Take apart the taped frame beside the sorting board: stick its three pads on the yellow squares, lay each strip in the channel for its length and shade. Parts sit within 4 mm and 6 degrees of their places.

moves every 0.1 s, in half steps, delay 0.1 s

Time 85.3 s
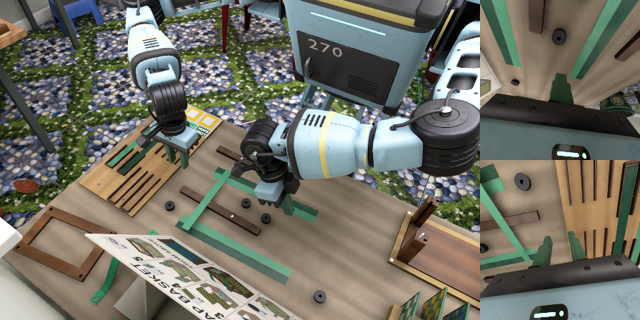C551 R461678387497600494414500551032e438606464 L530674348533592480549501587000e581599338

R585502429497496502500e529514412
R578504433494496502500e532512420
R555518453
R530526473
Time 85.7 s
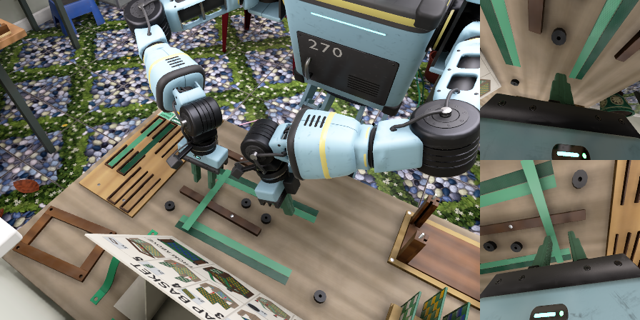C551 R478679372495599491412500548032e444609445 L530675348534592480549501587000e581599338

R512520490
hold
hold
hold
R501510502
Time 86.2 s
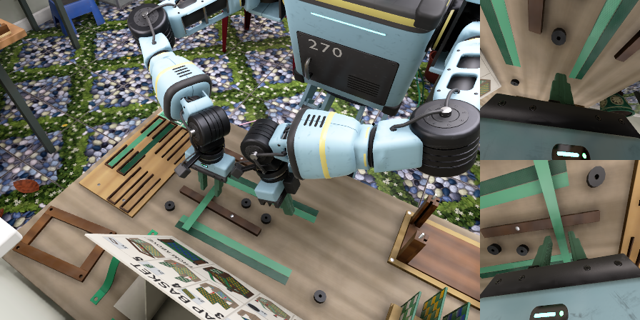C551 R481682370496599491412501548032e446612441 L530675348533592480549501587000e581599338

R501520502
R500524500
R500518500
R500512500
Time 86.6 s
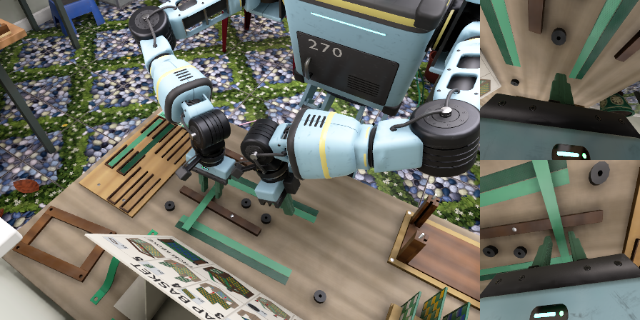C551 R481685370496599491412501548032e447613441 L530675348533592480549501587000e581599338

hold
hold
R500498500500500500482
hold
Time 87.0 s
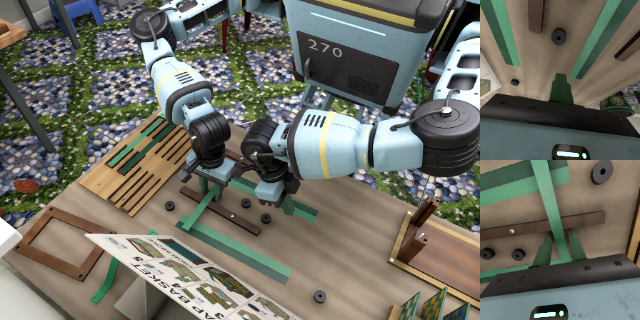C551 R481687370496599491412501548032e447614441 L530675348533592480549501587000e581599338

hold
hold
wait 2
R498476501
R493452507
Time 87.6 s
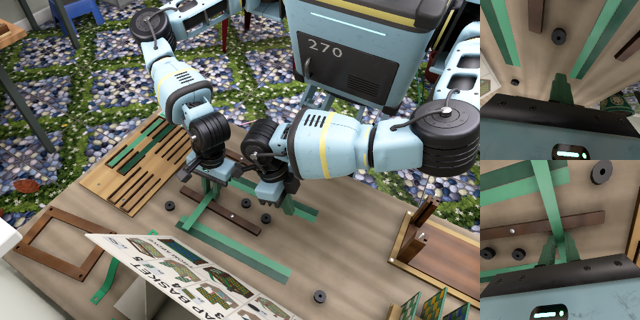C551 R481687370496599491412501548019e447614441 L530675348533592480549501587000e581599338

R468452528502502499500
R443468551e470474560
R423484569503502498500e465472582
R416494576503504498500
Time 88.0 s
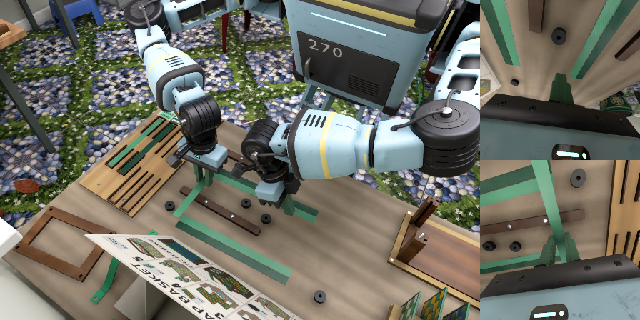C551 R474678376496600491413501549019e443609448 L530675348533592480549501587000e581599338

R415500579506504498500
R415500579506504498500
R414500577
R414500577503502498500
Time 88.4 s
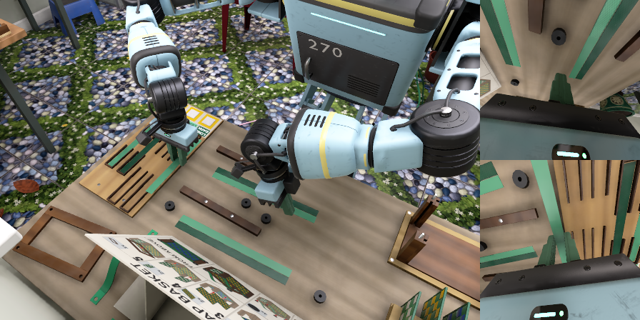C551 R456677393497600495414500551019e437606468 L530675348533592480549501587000e581599338

R414500577505504497500e498482575
R414500577
R416502576504504500500
R422506572504504500500
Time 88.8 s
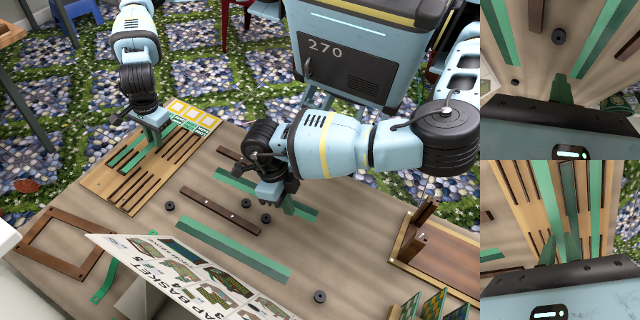C551 R437677410499600497415501553019e437603486 L530675348533592480549501587000e581599338

R444520550
R470532527
R489524509503500501500
hold
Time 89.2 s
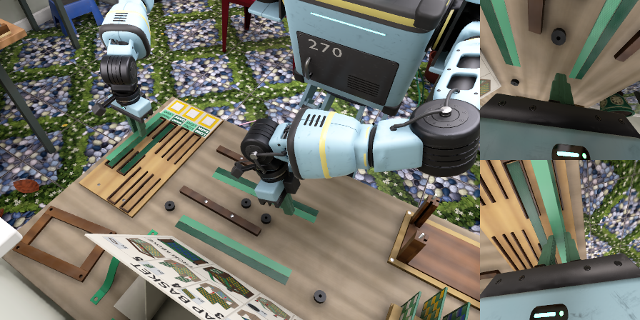C551 R425681421499600499416500554019e438603494 L530675348533592480549501587000e581599338

R499500498500500500500
hold
L498500504
R502508499 L493504526
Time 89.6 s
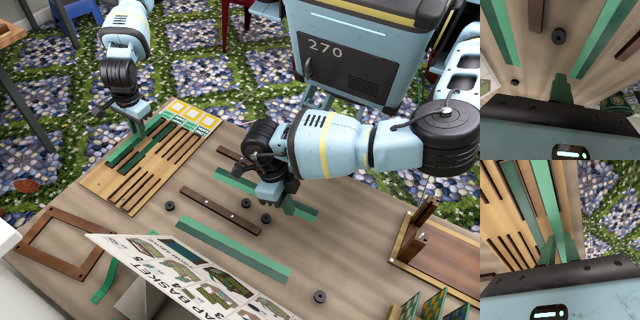C551 R425682421499600500416500554018e438603493 L530675348533592480549501587000e581599338

R502516499 L490510554
R500520500 L484518582
R498516501 L480524594
R500510500 L483532570e460522533
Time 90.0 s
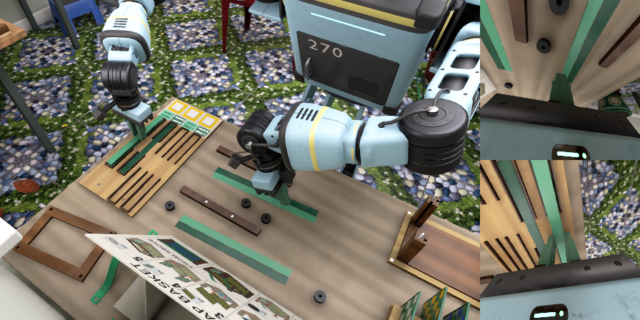C551 R425685421499600500416500554018e438604492 L528677359534592480549501587000e576601342

R500504500500500500510 L492538536
R502500499500500500509 L498526511
L499510503
hold
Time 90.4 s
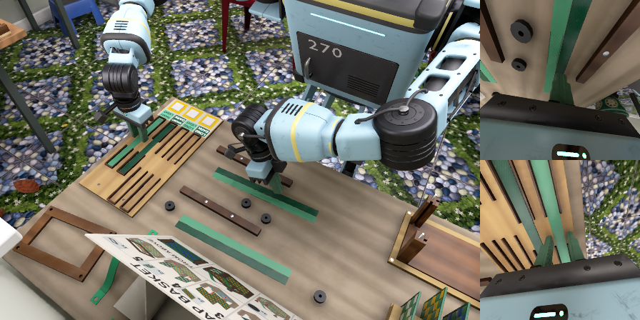C551 R425686421499600500416500554028e438605492 L525683369534592480549501587000e570606347

hold
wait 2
R502474499 L500510500
R511452498500502500505 L500520500
R547452491500504500500e500480507 L500524500
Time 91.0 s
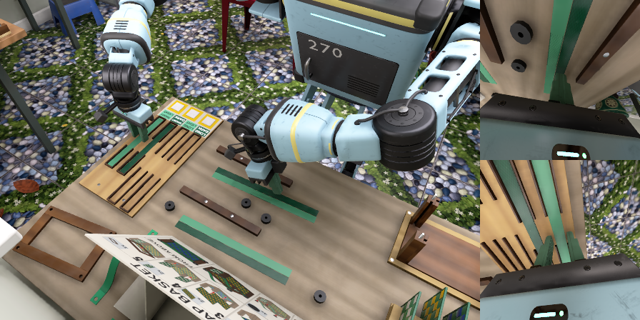C551 R425684421499600500416500554027e438604493 L525684369534592480549501587000e570606347

R587468487500508500500 L499520498
R610480482500510500500
R618488481502510499500 L506504498
R619490478499510498500 L523504495499496498500
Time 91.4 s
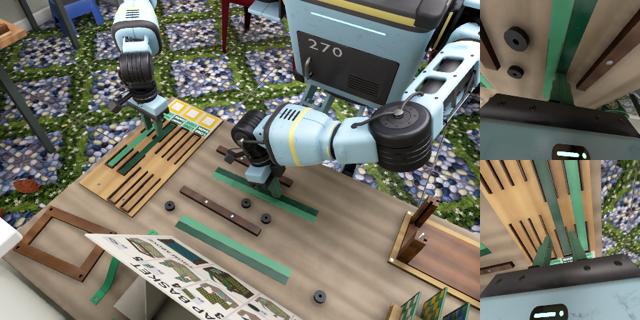C551 R441676418499600499419500559032e438602493 L525688369533592480549501587000e570608348

R619490478499512498500e494506454 L541504490499492498500
R619490478500512500500e494506439 L553506487500490500500
R619488478502510499500e497510426 L557506485502488499500
R619488478501510497500 L558506484502488499500
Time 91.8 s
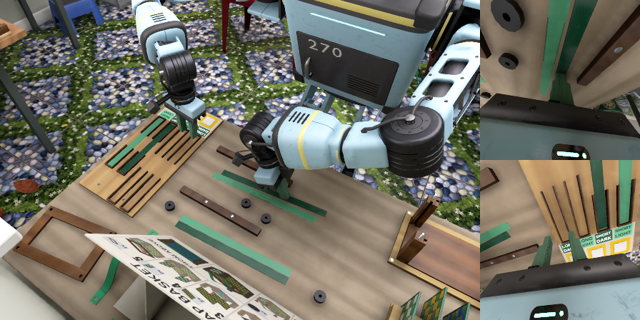C551 R466674413499600499424500565032e437604483 L532688367534592481545501589000e575608343

R617490479501512497500 L558506486500490500500
R617490479500512500500 L557506489500490500500
R617490479500510500500e525518388 L558504491501488497500e541494476
R617492479500510500500e534516383 L558506491501486497500
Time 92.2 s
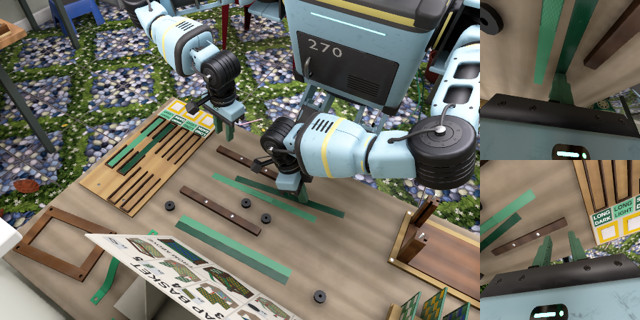C551 R492672409499600499430500571032e438608463 L544688365535592485537501593000e585607337

R607496481500510500500 L559506493499486498500
R575514487499508498500 L559506495500486500500
R541528493 L559506500500484500500
R517522496 L556506506501480497500
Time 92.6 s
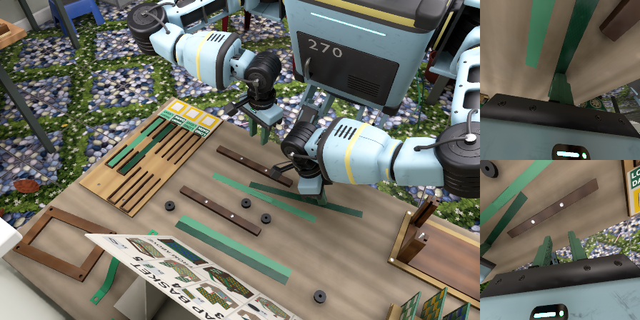C551 R514672405499600499435500576032e446613442 L556688363537592488528501596000e594606332

R503508498 L554506513501476497500
L547506522502472499500
L537506528500470500500
L524506534502468499500e515508497
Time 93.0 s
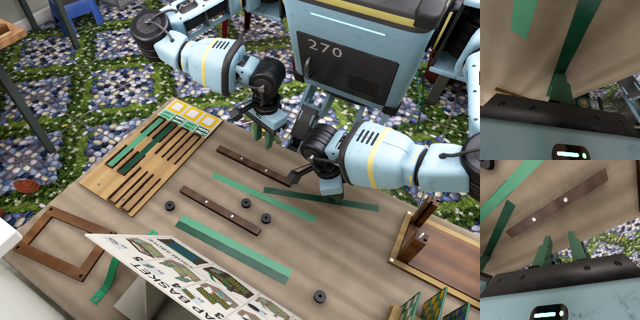C551 R516675404500600499435501576032e448615440 L566688366538592495511501599000e603607329

L512506537502468499500
L502506539502468499500
L496506541502468499500
L491506541500468500500
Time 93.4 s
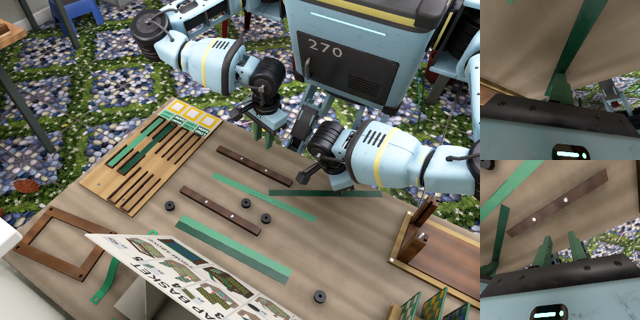C551 R516675404500600499435501576032e448615440 L569688373538592504487501599000e605608329

L487506542500468500500
L484506539502470499500
L485506531503474501500
L491506520501484502500
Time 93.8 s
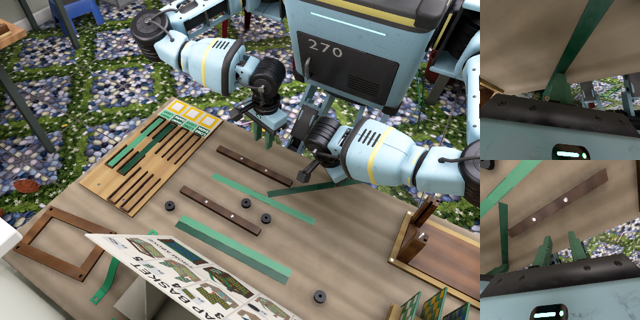C551 R516675404500600499435501576032e448615440 L567688381537592513465501594000e604612330

hold
hold
hold
L498478501
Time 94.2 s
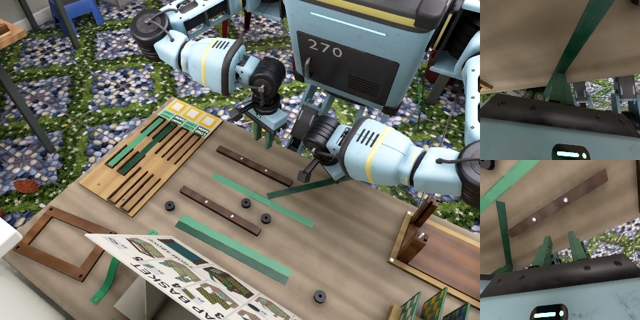C551 R516675404500600499435501576032e448615440 L566688384536592515458501591000e603613330

L492454495500504500500
L466446470500522500500e474456500
R504500500500502500497 L438456445500542500500
R526502493500506500500 L417470427500556500500
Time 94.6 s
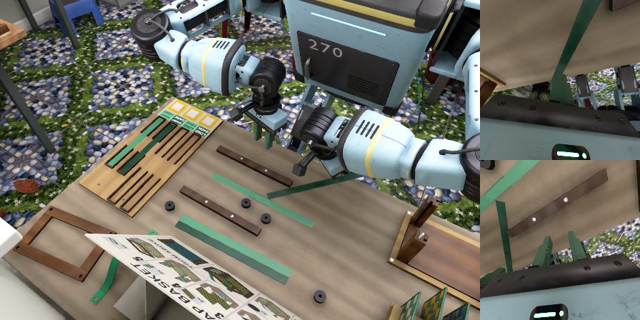C551 R516675404500600499435501576030e448615440 L562679379537592511469501595000e602608330

R555504486500510500500 L408482421500562500500
R586504478501516502500e559522419 L405486419500566500500
R605504475500520500500e581526407 L404486417500566500500
R616506473500520500500e594530410 L406488418500564500500e441478531
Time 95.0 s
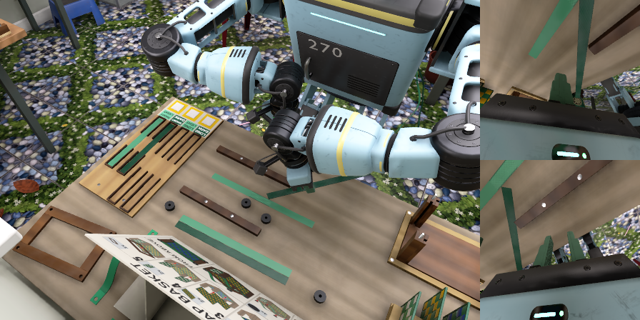C551 R530676401499600499442500582029e455618430 L542675363539592494514500599000e589602334

R617506472500520500500e603530419 L413494425498560501500e449484531
R619504473500522500500e608526431 L435512444498544501500
R619506473499522498500e610524441 L465530468498526501500
R620506472499522498500e612520449 L486524485
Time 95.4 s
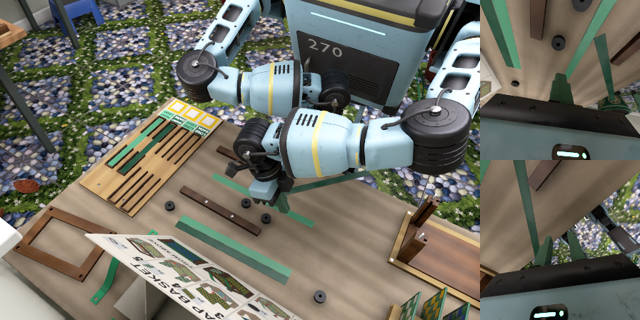C551 R555677395499600500456500590029e477624412 L526675349535592481549500587000e578600340

R616506473500522500500e613516461 L495508496499504503500
R613510472500520500500e612514471
R602518474499518498500e600512481
R568532484499512498500e566518495
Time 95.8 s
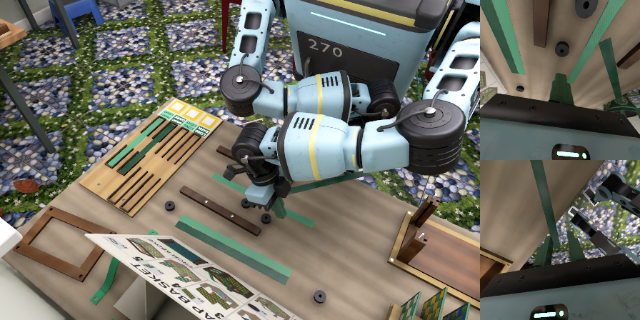C551 R580679389499600500471499596029e502628403 L525677348533592479552500585000e577601341

R529538493e530530509
R506530498e508526512
hold
hold
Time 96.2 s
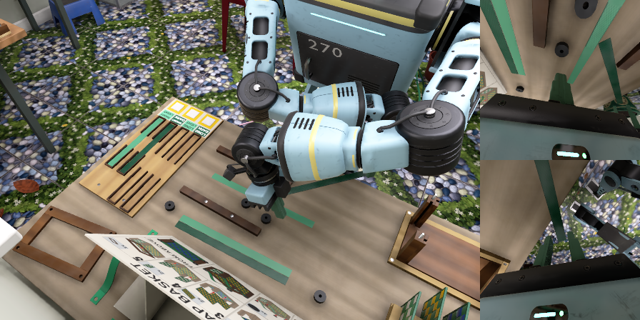C551 R586685387500600500475500597029e511633403 L525677348533592479552501585000e577602341

hold
R498512501 L500502500
R499522503
R501524502
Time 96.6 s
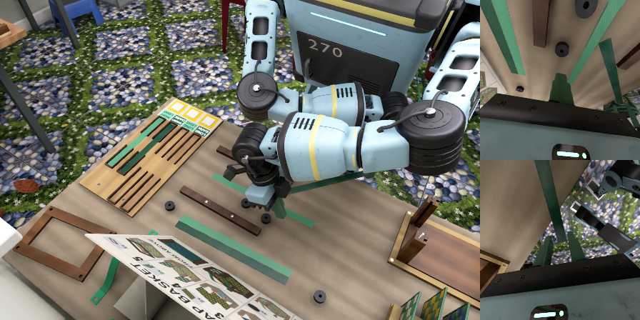C551 R586687388500600500474500597029e511633403 L525677348533592479552501585000e577601341

R500518500
R499510498
hold
hold
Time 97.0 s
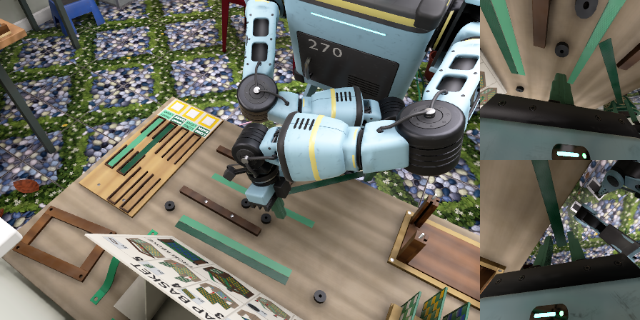C551 R586690388500600500474500597029e511635404 L525677348533592479552501585000e577602341

R500500500500502500485
hold
hold
hold
hold
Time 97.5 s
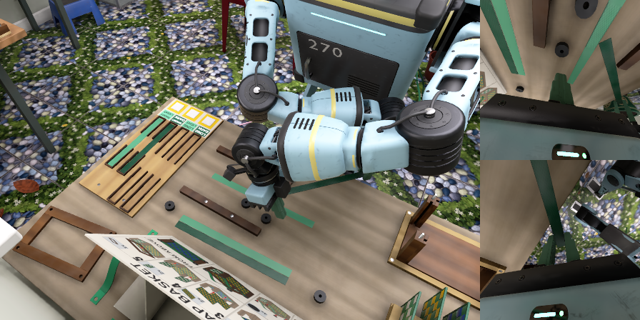C551 R586690387500600500475500597018e511635404 L525677348533592479552501585000e577602341

hold
R500474500
R498448501
R491432501498498501500
R476434506498496501500e478468488
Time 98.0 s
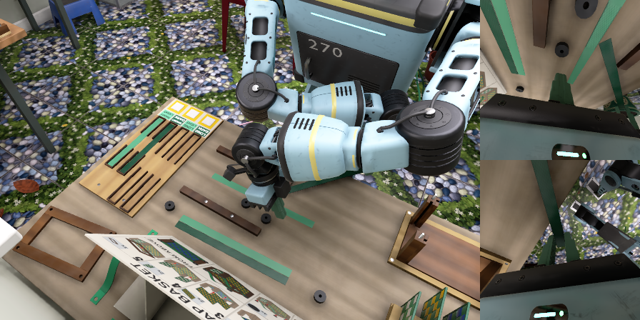C551 R586682388500600499475500597018e511633403 L525677348533592479552501585000e577602341

R439456516501490502500e440476499
R402482525501484502500e404488517
R382498531501480502500e385494532
R379502530501478502500e382490543
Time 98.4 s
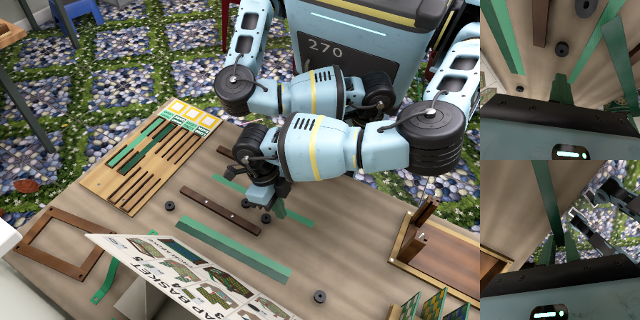C551 R571674392499600498467501594018e499629404 L525677348533592479552501585000e577602341

R379504530501478502500e383486552
R380502532499478503500e387480561
R380502532499480503500e392478572
R380502532501480502500e394474583
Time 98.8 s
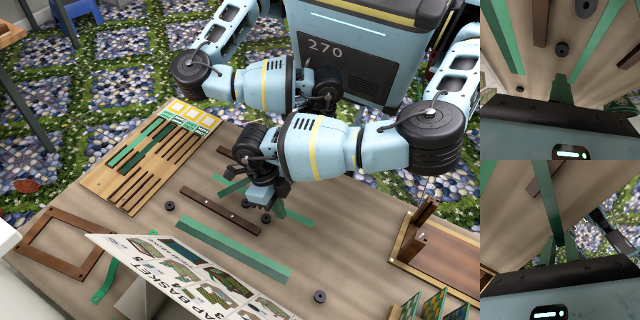C551 R545675398499600498451501587018e474626415 L525677348533592479552501585000e577602341

R380504532501478502500e400470593
R380502532499478503500e408466605
R379500530499480503500e419462614
R380502532501480502500e429462622
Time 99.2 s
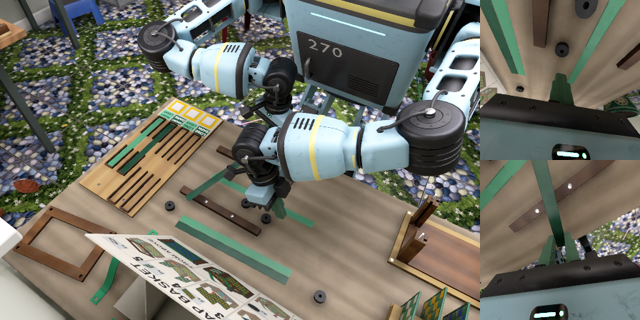C551 R519675405498600497438501579018e452619435 L525677348533592479552501585000e577601341

R382502531500480500500e444462627
R381502529498478501500e458464630
R381502529499478503500e470464627
R382502531499480503500e483466621
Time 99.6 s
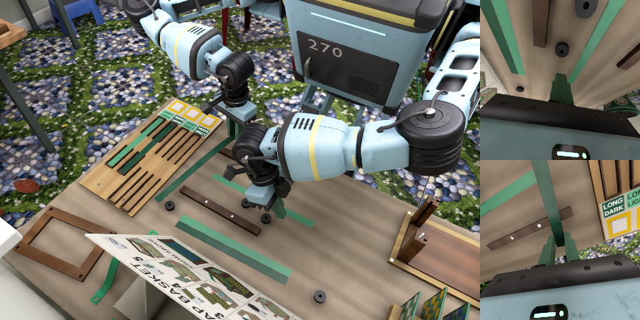C551 R493676412498600496427501568018e439611463 L525677348533592479552501585000e577601341

R382502531498480501500e495468613
R390506528498480501500
R420518521499484503500
R457532511
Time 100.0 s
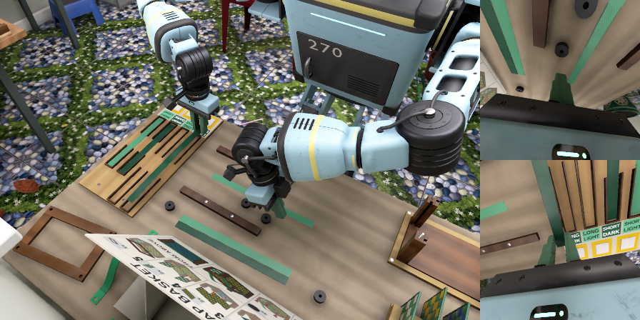C551 R469676419497600495418501557018e437605487 L525677348533592479552501585000e577602341

R483524504501496502500
hold
R500502500
hold
